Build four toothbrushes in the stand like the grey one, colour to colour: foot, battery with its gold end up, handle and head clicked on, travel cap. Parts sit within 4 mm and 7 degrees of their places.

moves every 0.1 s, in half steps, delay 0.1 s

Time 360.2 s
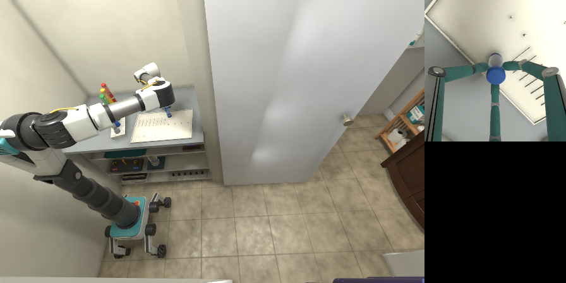C554 R395732491500600500406500465028t500481700i518510700m482510700e428636408

Rm518490493
Rt500512496
hold
hold
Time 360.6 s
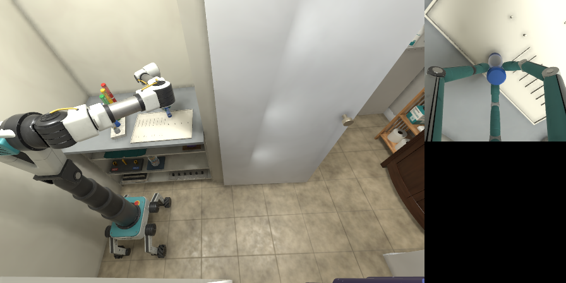C554 R395732491500600500406500465026t500483699i518510699m482510699e428636408

R495468498
R489436496500496500500
R473398494500490500500
R455380487498482501500e507458497
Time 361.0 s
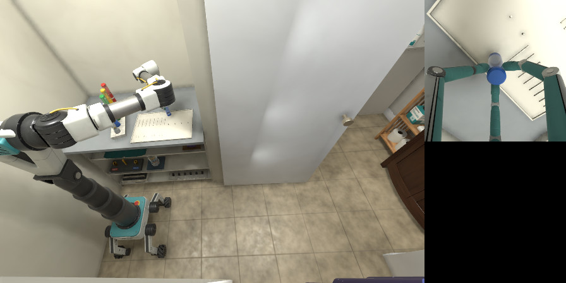C554 R394725491500600500407500463026t500483699i518510699m482510699e429633408

R434372485498474501500e501454506
R419374481498468501500
R405380479498464501500
R395386476498462501500
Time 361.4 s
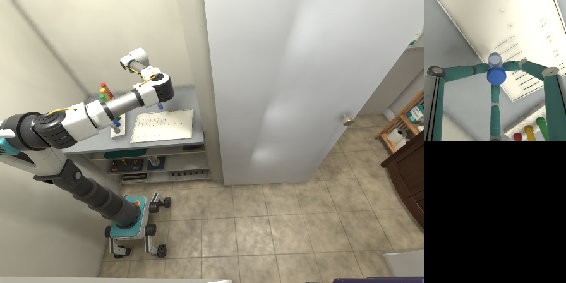C554 R382705489499600500414499449026t500483699i518510699m482510699e429626409

R388394475498462501500
R384402475498460501500i482491493m518490493
R379410473498458501500
R376414472498458501500e454462549
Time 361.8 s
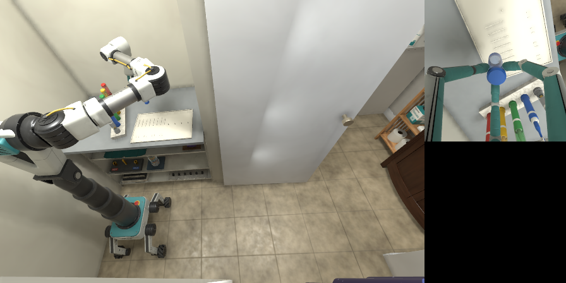C554 R364688485499600499428499431026t500483699i518510699m482510699e424621416

R372420472498458501500e450460550
R369426471498460501500
R364434470498462501500
R362442469498464501500
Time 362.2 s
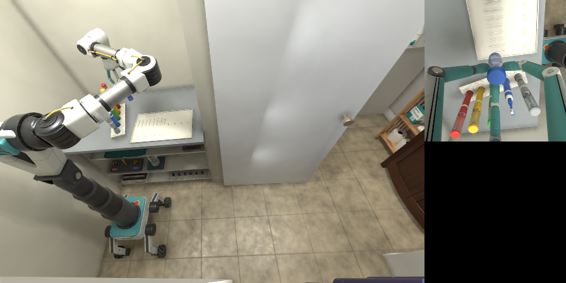C554 R343676481499600498446498416026t500483699i518510699m482510699e414614425

R357448469498466501500
R357458469499468503500e419472553
R356474467499474503500e415478551
R362490469501482502500
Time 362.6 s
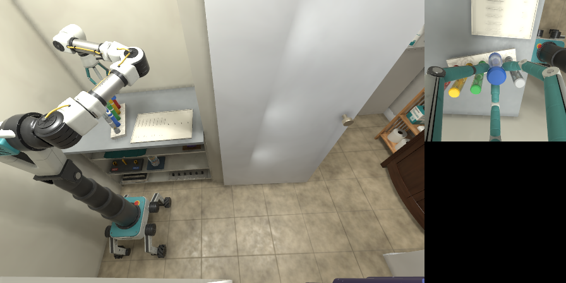C554 R319669476499600497463497407026t500483699i518510699m482510699e400610435

R392512473500490500500
R427528482
R465526489
R487516495
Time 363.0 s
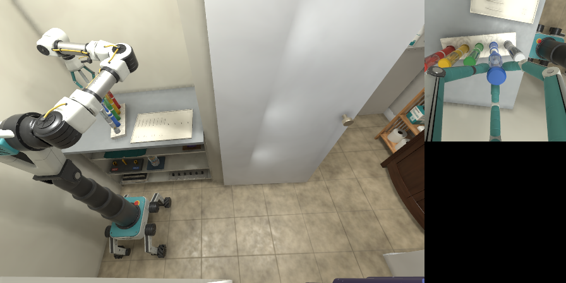C554 R305671473499600497467497406026t500483699i518510699m482510699e390610440

R497504497501500502500
hold
Rt500511497i481492493m518491493
hold
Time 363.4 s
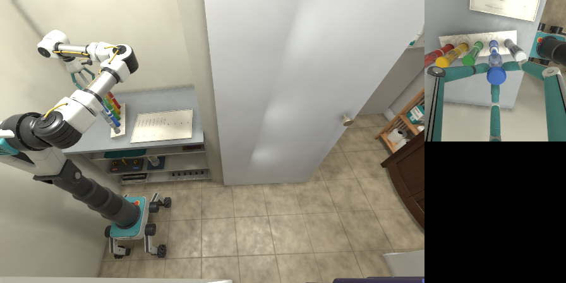C554 R305673473499600497467497406026t500483699i517510699m482510699e390611440

R497504499
R499516498500502500500
R499532498
R499546498
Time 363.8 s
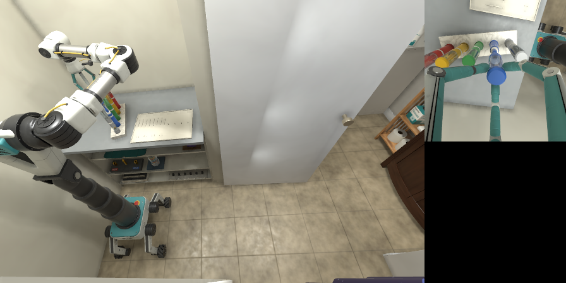C554 R305674473498600497466497406026t500483699i517510699m482510699e390612440

R497558497
R495568498501500502500
R494572496
R495564498
